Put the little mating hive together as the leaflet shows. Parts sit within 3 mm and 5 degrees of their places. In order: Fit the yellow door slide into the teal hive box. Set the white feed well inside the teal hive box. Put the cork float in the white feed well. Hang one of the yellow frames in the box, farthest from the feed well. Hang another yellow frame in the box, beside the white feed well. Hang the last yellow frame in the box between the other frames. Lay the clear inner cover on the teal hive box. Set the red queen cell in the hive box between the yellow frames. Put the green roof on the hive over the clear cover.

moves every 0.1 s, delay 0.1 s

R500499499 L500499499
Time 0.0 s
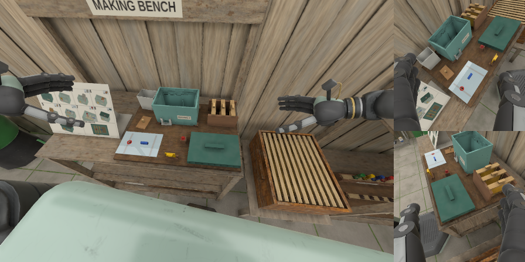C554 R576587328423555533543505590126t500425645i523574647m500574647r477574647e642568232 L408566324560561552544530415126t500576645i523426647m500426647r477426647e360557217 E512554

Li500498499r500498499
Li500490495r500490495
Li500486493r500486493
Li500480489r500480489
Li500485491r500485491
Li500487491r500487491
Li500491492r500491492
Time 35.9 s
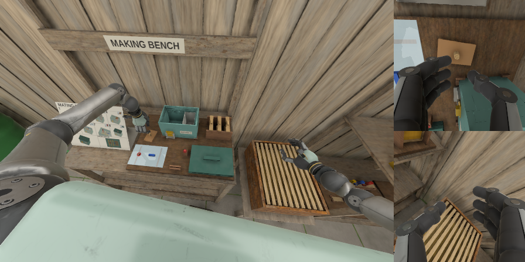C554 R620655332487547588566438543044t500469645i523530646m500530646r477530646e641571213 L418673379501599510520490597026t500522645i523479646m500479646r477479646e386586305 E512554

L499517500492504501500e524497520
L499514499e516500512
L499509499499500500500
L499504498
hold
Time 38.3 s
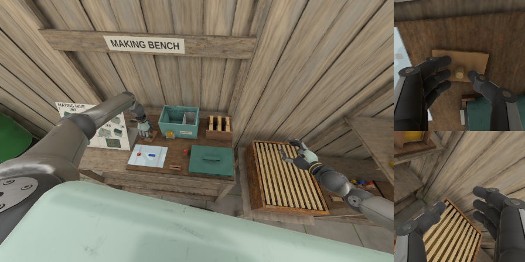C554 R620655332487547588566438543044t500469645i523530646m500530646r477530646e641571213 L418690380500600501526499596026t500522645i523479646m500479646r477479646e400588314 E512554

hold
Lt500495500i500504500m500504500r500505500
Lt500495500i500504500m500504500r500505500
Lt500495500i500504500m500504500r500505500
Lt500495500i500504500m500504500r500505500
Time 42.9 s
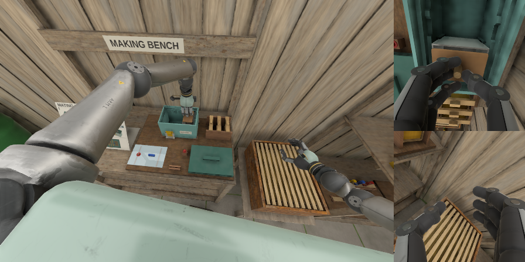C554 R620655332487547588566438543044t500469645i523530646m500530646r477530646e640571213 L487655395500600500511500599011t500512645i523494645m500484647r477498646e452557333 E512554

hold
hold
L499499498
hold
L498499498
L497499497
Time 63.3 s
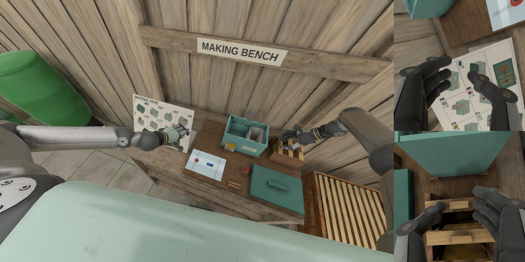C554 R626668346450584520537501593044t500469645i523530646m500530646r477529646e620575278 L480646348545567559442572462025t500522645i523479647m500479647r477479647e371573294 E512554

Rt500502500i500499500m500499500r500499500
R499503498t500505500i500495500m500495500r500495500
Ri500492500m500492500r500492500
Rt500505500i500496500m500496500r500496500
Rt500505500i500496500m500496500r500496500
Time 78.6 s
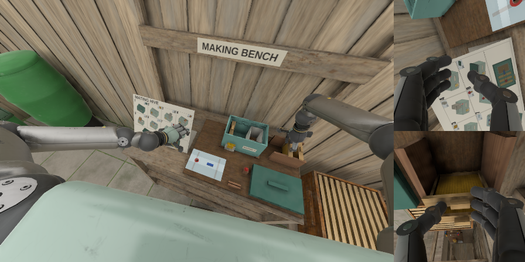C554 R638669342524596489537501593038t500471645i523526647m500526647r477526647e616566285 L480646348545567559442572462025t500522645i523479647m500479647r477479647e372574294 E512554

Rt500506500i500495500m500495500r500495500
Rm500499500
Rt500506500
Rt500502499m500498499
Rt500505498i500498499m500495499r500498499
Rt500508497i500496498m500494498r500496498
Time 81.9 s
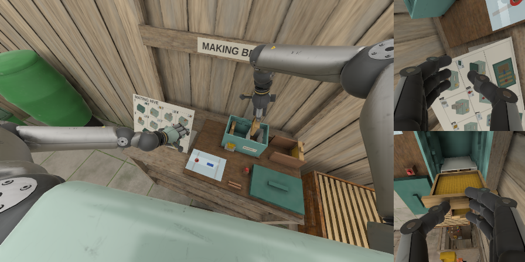C555 R579629364526596491537499593029t500476645i523517646m500523647r477517646e581534304 L480646348545567559442572462025t500522645i523479647m500479647r477479647e372573293 E512554

R492519502
R498516499
R500510498
R501504498
hold
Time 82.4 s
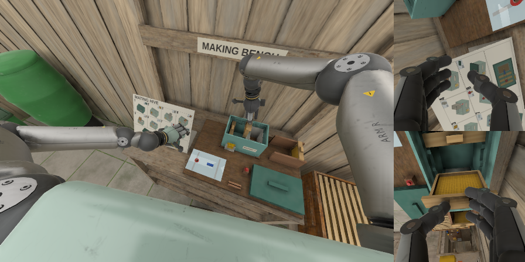C555 R573638366526596491537499593029t500476645i523517646m500523647r477517646e576541307 L480646348545567559442572462025t500522645i523479647m500479647r477479647e372573293 E512554

hold
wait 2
R502499498
R503499497
hold
hold
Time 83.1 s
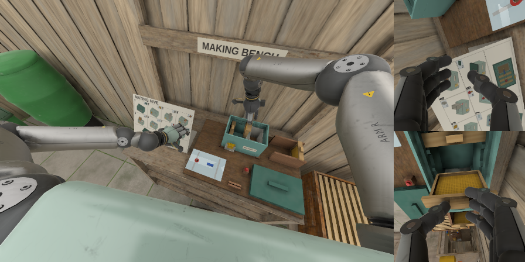C555 R574638366526596492537498593029t500476645i523517646m500523647r477517646e576541307 L480646348545567559442572462025t500522645i523479647m500479647r477479647e372573293 E512554

hold
R501504499
R502510499499500500500
R502517499498501500500
R502521499
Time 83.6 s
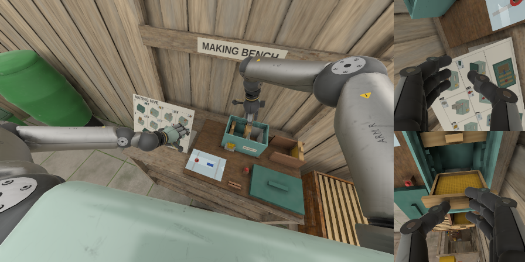C555 R574640366526596491537499593029t500476645i523517646m500523647r477517646e575542307 L480646348545567559442572462025t500522645i523479647m500479647r477479647e372573294 E512554

R501523498
R501523497
R501522497e491516502
R501518498e490513502
R500513498
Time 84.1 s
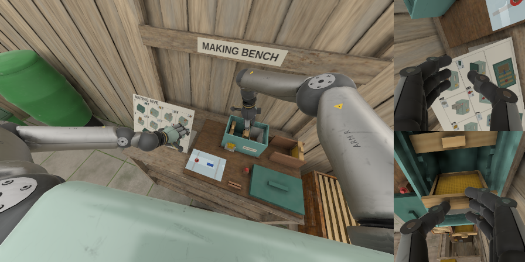C555 R574653366526596489538500593029t500476645i523517646m500523647r477517646e571551308 L480646348545567559442572462025t500522645i523479647m500479647r477479647e372573293 E512554

R500508498
R501504497
hold
hold
hold
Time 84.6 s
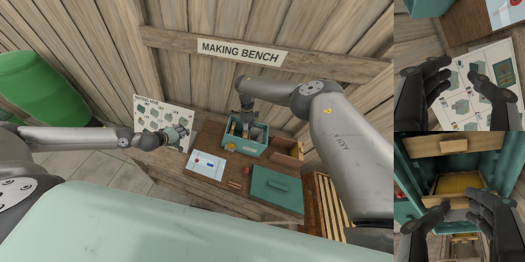C555 R574658366526596489537500593029t500476645i523517646m500523647r477517646e570555308 L480647348545567559442572462025t500522645i523479647m500479647r477479647e372574293 E512554

R501504499500499501500
R501509499
R501511499
R500511498
R500509498500500500500
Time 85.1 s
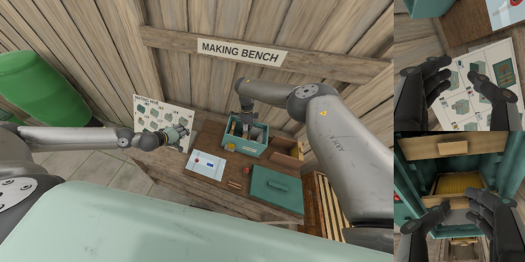C555 R574661366525596489537501593029t500476645i523517646m500523647r477517646e569558308 L480646348545567559442572462025t500522645i523479647m500479647r477479647e372574293 E512554

R501507497e493515501
R501504497
hold
hold
hold
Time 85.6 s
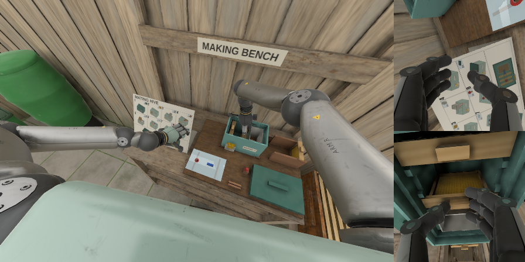C555 R574664366525596489537501593029t500476645i523517646m500523647r477517646e568561308 L480646348545567559442572462025t500522645i523479647m500479647r477479647e372573294 E512554

Rt500501500m500498499
Rt500499500m500499500
Ri500501500m500501500
Rm500501500r500501500
Rt500499500i500502500m500502500r500502500
Rt500498500i500502500m500502500r500503500
Rt500494500i500506500m500506500r500506500
Rt500492500i500508500m500507499r500509500
Rt500491500i500507500
Rm500503500r500505501
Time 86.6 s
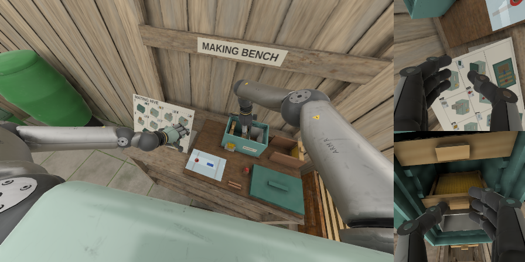C555 R574664366525596489537501593040t500471645i523524646m500529647r477524646e568561308 L480646348545567559442572462025t500522645i523479647m500479647r477479647e372573293 E512554

Rt500494500i500503500m500499500
hold
Rt500498500m500498500r500501500
Rt500499501
Rt500501501m500499500
hold
R501498498
R501494498t500504499i500498500m500498500r500498500
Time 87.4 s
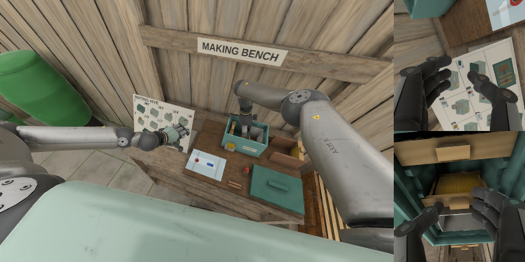C555 R574664366525596489537501593045t500466645i523528646m500529646r477528647e568561308 L480646348545567559442572462025t500522645i523479647m500479647r477479647e372573293 E512554

R502488498t500508498i500496499m500496499r500496499
R502480497t500511497i500495499m500495499r500495499
R503475496t500502500i500501500m500501500r500501500
R509478494502500500500i500503501
R516484491504500499500t500495502i500504501m500504501r500505501
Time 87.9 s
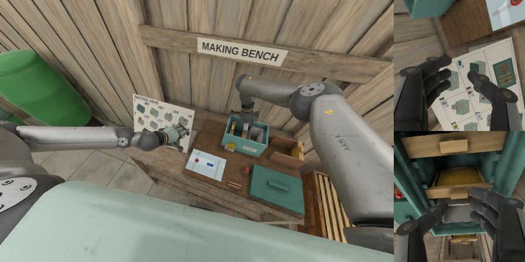C555 R575656366525596490536501593034t500474643i523525645m500525646r477524646e572555308 L480646348545567559442572462025t500522645i523479647m500479647r477479647e372573293 E512554

R525489488506500499500t500496501i500504501m500504501
R533492485508500500500r500503500
R541494481510500502500e556483476
R545495479510500502500e560490468
R548496478509499503500e559501463
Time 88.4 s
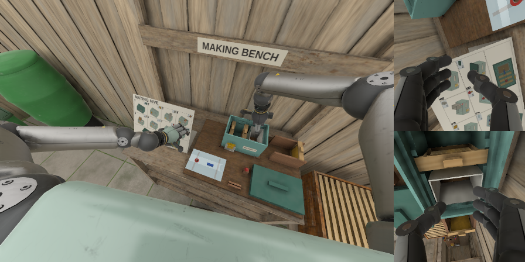C555 R589651360526597502536488592043t500469645i523530647m500530647r477530647e596545300 L480646348545567559442572462025t500522645i523479647m500479647r477479647e372573293 E512554

R548498479507499504500e553506460
R549499479505499504500e546509459
R550500479502499505500e538507461
R550503480500499506500e529504466
R548506481498499507500e520505474
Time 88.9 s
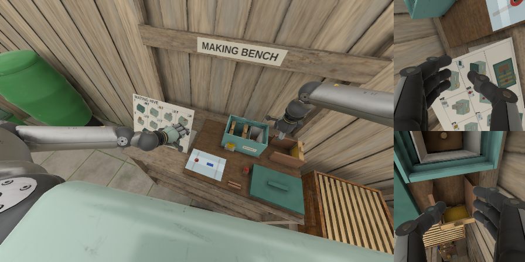C554 R615650350519597514536480591044t500469645i523530647m500530647r477530647e624547278 L480646348545567559442572462025t500522645i523479647m500479647r477479647e371573294 E512554

R548509481496499507500e513506482
R547511482495499508500e507507490
R543513483494499508500
R535513486494500506500
R528511488494500504500
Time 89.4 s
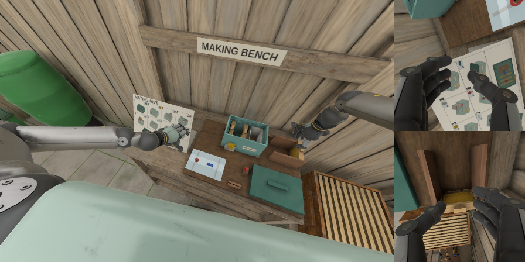C554 R640656340504600507536492593044t500469645i523530647m500530647r477530647e631550269 L480646348545567559442572462025t500522645i523479647m500479647r477479647e371573294 E512554

R521508491496500502500
R514505494
R508503495499500500500
hold
R500500498
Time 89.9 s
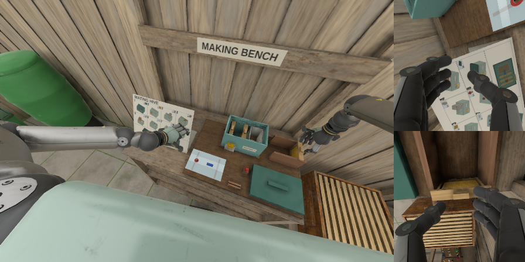C554 R650660335500600501537500593044t500469645i523530647m500530647r477530647e629554272 L480646348545567559442572462025t500522645i523479647m500479647r477479647e371573294 E512554

hold
hold
hold
hold
R498498499
R497498500
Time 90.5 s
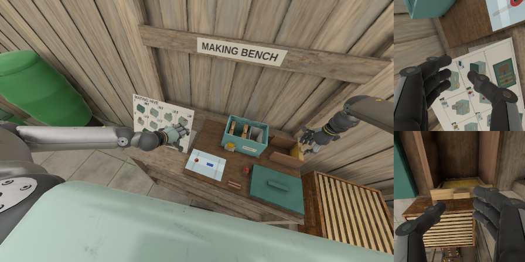C554 R651661335500600500537500593044t500469645i523530647m500530647r477530647e628554272 L480646348545567559442572462025t500522645i523479647m500479647r477479647e371573294 E512554

hold
hold
hold
R500506499
R501512501500500501500
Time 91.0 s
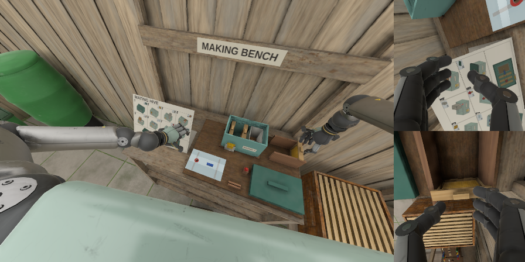C554 R650661336500600500537500593044t500469645i523530647m500530647r477530647e628554272 L480646348545567559442572462025t500522645i523479647m500479647r477479647e371573294 E512554

R501515501
R500515500
R499514499
R499510499500500500500
R499505498
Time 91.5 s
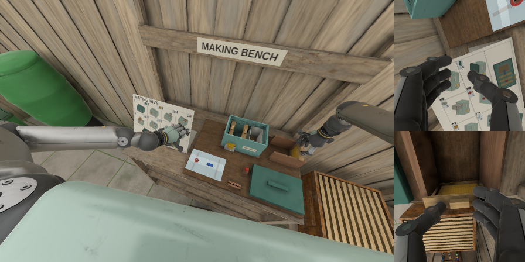C554 R651669336499600500537500593044t500469645i523530647m500530647r477530647e626560275 L480646348545567559442572462025t500522645i523479647m500479647r477479647e371573294 E512554

Rt500502500i500498500m500498500r500498500
R499502498t500505500i500494500m500495500r500495500
Rr500492500
Rt500505500i500494500m500495500r500495500
Rt500505500i500494500m500495500r500495500
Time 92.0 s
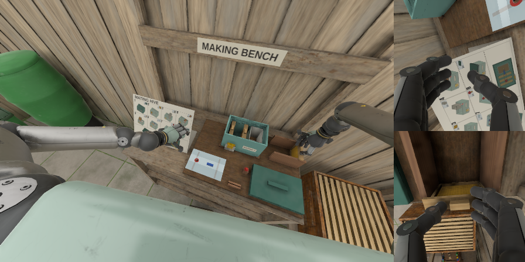C554 R651669337499600500537500593039t500471645i523525647m500527647r477525647e625561276 L480646348545567559442572462025t500522645i523479647m500479647r477479647e372574294 E512554

Rt500505500m500495500r500496500
Rt500505500m500495500
Rt500502500i500499500m500499500r500501500
Rt500503499i500498499m500499499r500499499
Rt500506498i500496499m500497499r500497499
Rt500508498i500495499m500495499r500495499
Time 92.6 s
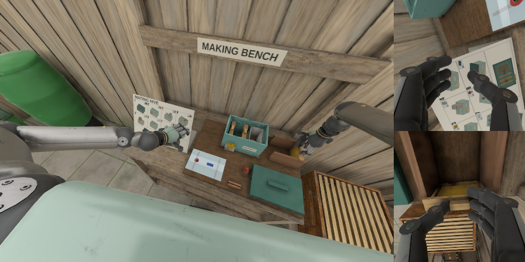C554 R651669337499600500537500593031t500475645i523520647m500524646r477521646e625561276 L480646348545567559442572462025t500522645i523479647m500479647r477479647e372574294 E512554

Rt500508498
Rt500508498i500497499m500494499
Ri500498499r500498500
Ri500498499m500493499r500498500
R500501498
R500496498
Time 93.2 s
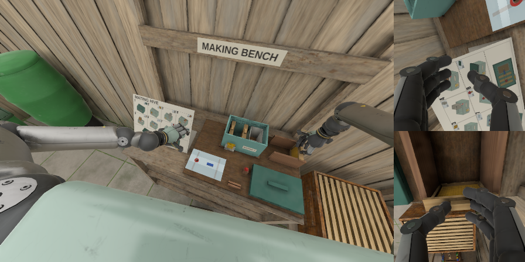C554 R651669337499600500537500593028t500478644i523514645m500524646r477516645e625561276 L480646348545567559442572462025t500522645i523479647m500479647r477479647e372574294 E512554

R500489498
R500478499
R499469499e504481498
R499459498t500505499m500491498e505475496
R499453498e504473495
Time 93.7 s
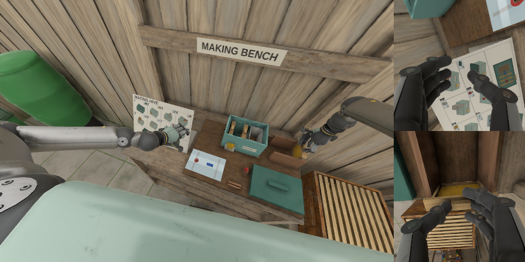C555 R650661336499600500537500593028t500479644i523514645m500525647r477515645e627555273 L480646348545567559442572462025t500522645i523479647m500479647r477479647e371573293 E512554

R499449498t500504499i500500501
R499449498m500492498
R497456500t500504499m500494499r500501500
R493464501t500503499i500501500
R485474505t500502500r500502501
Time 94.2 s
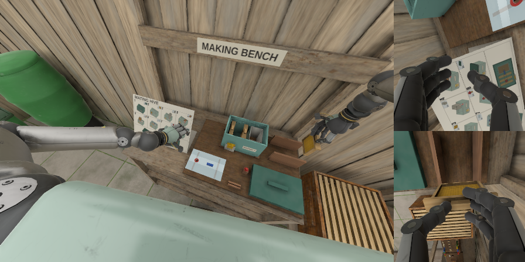C554 R650636337499600501537500593028t500479644i523514646m500524647r477515645e630542269 L480646348545567559442572462025t500522645i523479647m500479647r477479647e371574294 E512554

R476483508t500501500m500495499
R466491511500500499500i500501501
R458496514r500501500e490495513
R452499516t500501500i500501501e486496518
R450499517i500501500m500496499r500501500e484499521
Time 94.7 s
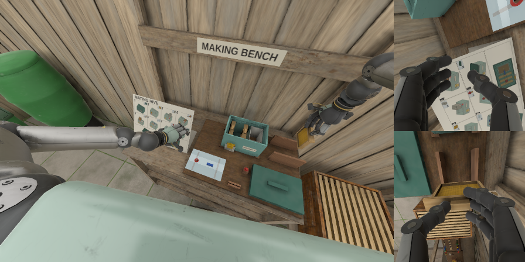C554 R636628342500600500536500593029t500477645i523515646m500524647r477517646e627537271 L480646348545567559442572462025t500522645i523479647m500479647r477479647e371574294 E512554

R448500518e482501523
R449500517t500501500m500497499r500501500e480499523
R450499517i500501500e476494524
R450498517501500500500e474495525
R450499517t500501499e472497525
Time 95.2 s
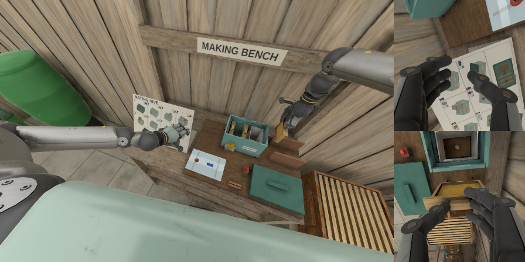C555 R609628352500600500537500593030t500477645i523516646m500524647r477518646e618535282 L480646348545567559442572462025t500522645i523479647m500479647r477479647e371573294 E512554

R451500517
R450499518t500502499
R450499517t500504499i500499500m500496499r500499500
R452499516501500500500t500507498i500497499m500495499r500498499
R457500514m500494499r500497499
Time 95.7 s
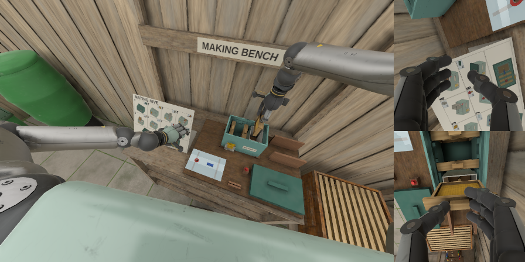C555 R582628363500600500537500593030t500476645i523517646m500523647r477518646e603535295 L480646348545567559442572462025t500522645i523479647m500479647r477479647e371573294 E512554

R466505511
R475512508t500504499m500494499r500499500e473508514
R485517505t500503499i500501500
R492519502t500502500m500495499r500501501
R498516499t500501500
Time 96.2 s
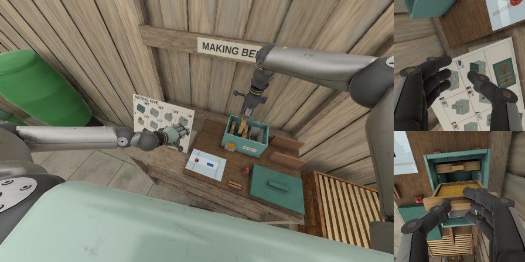C555 R565633369501600501537499593029t500478645i523514646m500524647r477516645e590539302 L480646348545567559442572462025t500522645i523479647m500479647r477479647e372573293 E512554

R500509499r500501501
R501504498i500501501m500496499r500501500
Rt500501500
Rr500501500
hold
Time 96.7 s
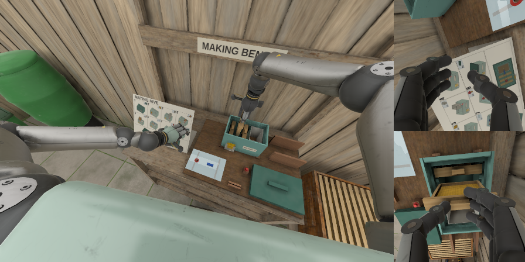C555 R564638370501600501537499593029t500477645i523516646m500524647r477517646e589542303 L480646348545567559442572462025t500522645i523479647m500479647r477479647e372573293 E512554

Rm500497499
R501499498500500499500t500501499
R501502498i500501500
R502507498
R503513498499500500500
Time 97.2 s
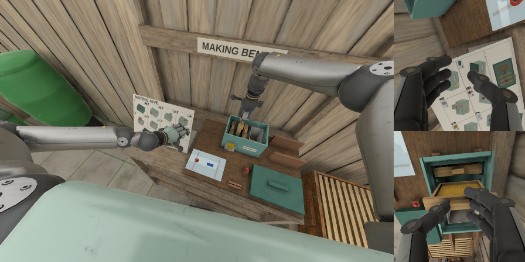C555 R564639370501600501537499593030t500476645i523516647m500523647r477518646e588542303 L480646348545567559442572462025t500522645i523479647m500479647r477479647e372573293 E512554

R504518498t500504499i500499500m500496499r500499500
R503522498499499500500t500506499i500498499m500495499
R502523498t500507498i500497499r500498499
R500523498t500505499
R500520498t500503499i500499500r500499500
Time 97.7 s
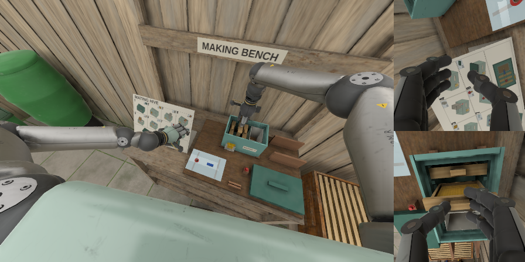C555 R565649369502600499536500593029t500478645i523515646m500524647r477517646e586549304 L480646348545567559442572462025t500522645i523479647m500479647r477479647e372573293 E512554

R500516498t500502499i500501500r500501500
R501510498t500501500m500495499
R501506498m500496499
hold
Rt500503499
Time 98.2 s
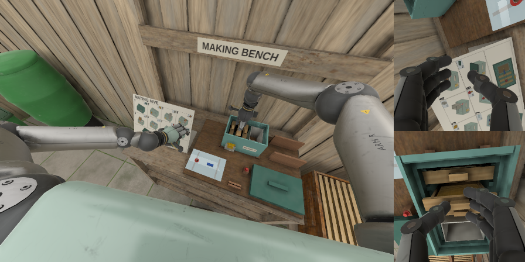C555 R565657369502600499536500593029t500477645i523515646m500523647r477517646e585554305 L480646348545567559442572462025t500522645i523479647m500479647r477479647e372573293 E512554

hold
hold
Rm500495498
R501499498
R502499497t500503499
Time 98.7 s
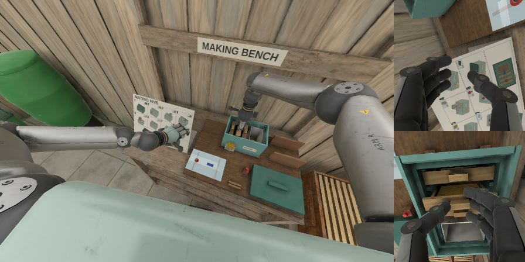C555 R565657369502600499536500593029t500477645i523516646m500523647r477517646e585555305 L480646348545567559442572462025t500522645i523479647m500479647r477479647e372573293 E512554

Rt500504499i500499500m500495499r500499500
Rt500505499
Rm500494499
hold
R501500498t500503499m500495499
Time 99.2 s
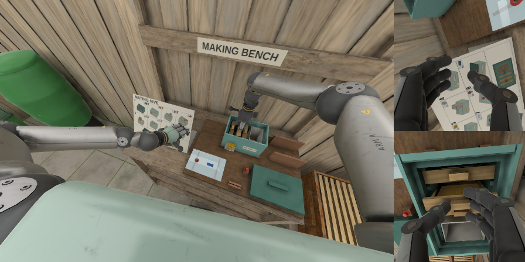C555 R566657369502600499536500593029t500478645i523515646m500524647r477516646e585554305 L480646348545567559442572462025t500522645i523479647m500479647r477479647e372573293 E512554

R501504499t500501500r500501501
R501509500500501500500i500501501
R500511500t500501500m500496499e489507503
R500511499r500501500
R501509498i500501500
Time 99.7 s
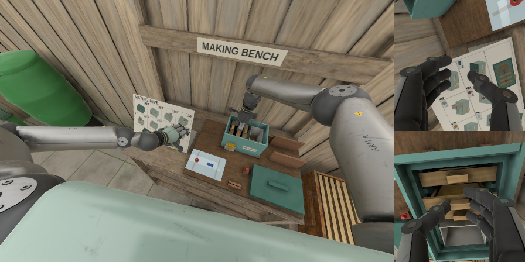C555 R566661369502600499537501593029t500477645i523516647m500524647r477517647e583557305 L480646348545567559442572462025t500522645i523479647m500479647r477479647e372573293 E512554

R501508498
Rt500501499m500497499
hold
hold
Rt500502500m500496499
Ri500499500r500499500
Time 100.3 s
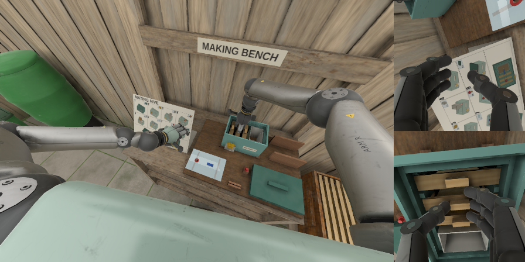C555 R566664370502600499537500593029t500477645i523516646m500523647r477518646e582559306 L480646348545567559442572462025t500522645i523479647m500479647r477479647e372573293 E512554

Rt500501500i500499500m500499500r500499500
Rt500499500i500501500m500501500r500501500
hold
Rt500498500i500502500m500501500r500502500
Rt500498500i500502500m500502500r500502500
Rt500495500i500504500m500504500r500504500
Rt500492500i500509500m500507500r500508500
Rt500491500i500512500m500507500r500508500
Rt500492500i500511500m500506500
R501500498t500494500i500509500
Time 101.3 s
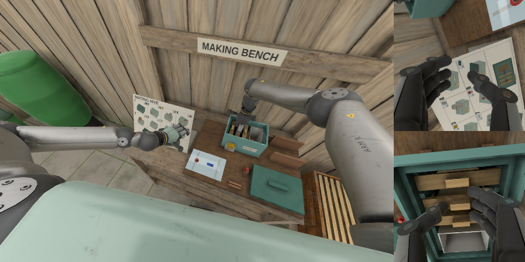C555 R566664370502600499537500593041t500471645i523524646m500529647r477525647e582559306 L480646348545567559442572462025t500522645i523479647m500479647r477479647e372573294 E512554

Rt500496500
Rt500502500i500500501m500497500
Rt500504500i500498500m500498500r500498500
Rt500508499i500495500m500496499r500496499
R501499498t500510498i500494499m500495499r500495499
